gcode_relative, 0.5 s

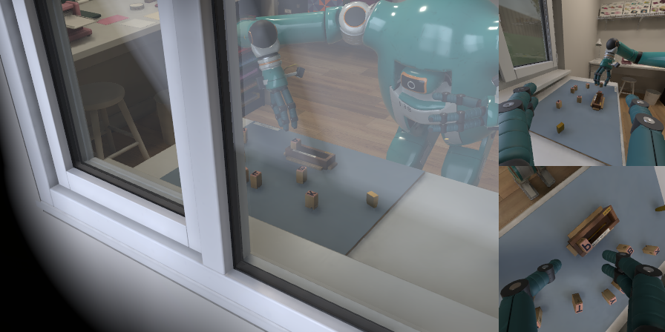R 485 -227 858, 11 35 -93, 57 74 35, 60, tips 0 -39 146, 12 38 147, -12 38 147. L 481 168 989, 33 -94 -7, -95 -32 -2, 126, tips 0 75 145, 12 -74 147, -12 -74 147. Camera 1596 551 1521, -67 -55 -50, -61 79 -5

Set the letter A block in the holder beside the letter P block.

T1 G91 G1 X2.4 Y-26.2 Z1.9 A-17.0 B-7.8 C32.1 S59.9
